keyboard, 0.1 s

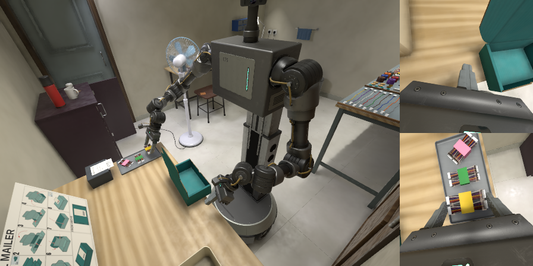R -382 724 854, -41 87 -28, -56 0 83, 87. L -20 700 440, -69 72 -11, -15 0 99, 0. Base. Camera 1584, -5 60 80, 100 8 0

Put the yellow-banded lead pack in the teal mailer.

R> x3
